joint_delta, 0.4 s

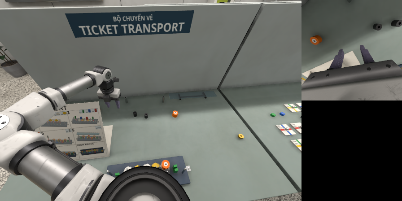R joints -65 101 99 98 80 80 -17, 741 153 940, 0 -1 -100, -25 -97 1, 50. Torso joints 679. Base. Camera 250 -10 1471, 69 -9 -72, -12 -99 0

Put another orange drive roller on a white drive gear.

R542472503269497532793500
